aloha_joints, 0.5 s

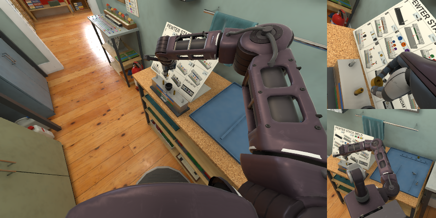R joints 106 17 -113 83 70 -69 88, 611 -35 136, -1 0 -100, 96 -26 -1, 7, tips 14 25 104, 13 53 105, 6 37 53, -9 36 47, -18 35 43. Torso joints 598. Base. Camera 124 -4 508, 57 -2 -82, -3 -100 0
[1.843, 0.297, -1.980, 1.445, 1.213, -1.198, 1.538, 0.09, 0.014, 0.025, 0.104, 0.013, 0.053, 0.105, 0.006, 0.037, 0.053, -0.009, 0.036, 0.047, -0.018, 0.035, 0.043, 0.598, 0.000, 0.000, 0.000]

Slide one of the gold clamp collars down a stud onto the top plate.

[1.729, 0.066, -1.940, 1.047, 1.240, -1.165, 1.402, 0.00, 0.016, 0.039, 0.100, 0.015, 0.040, 0.100, 0.006, 0.037, 0.053, -0.009, 0.036, 0.047, -0.018, 0.035, 0.043, 0.598, 0.000, 0.000, 0.000]
